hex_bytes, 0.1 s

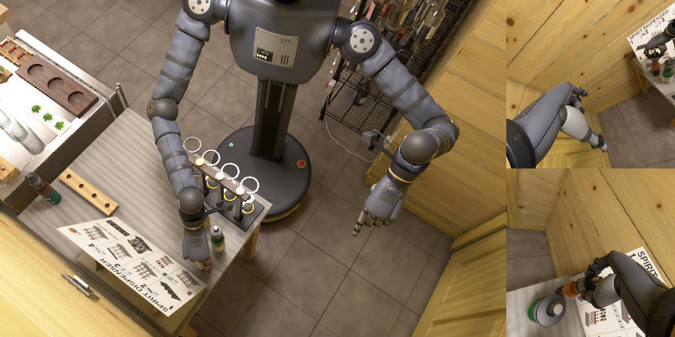R -96 1270 290, -1 100 -1, 15 -1 -99, 27, tips 15 25 124, 23 66 125, 6 68 125, -10 42 57, -21 38 54. L 320 960 326, 0 100 0, 51 0 86, 72, tips 15 12 123, 15 -106 124, 6 -44 74, -10 -40 66, -21 -39 60. Base. Camera 1463, 4 91 42, 100 -4 0

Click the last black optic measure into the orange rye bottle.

7F8800812800800800DF5800800800800800800800800800800800800800800800800800800800800800415800800800800800800800800800800800800800800800800800800
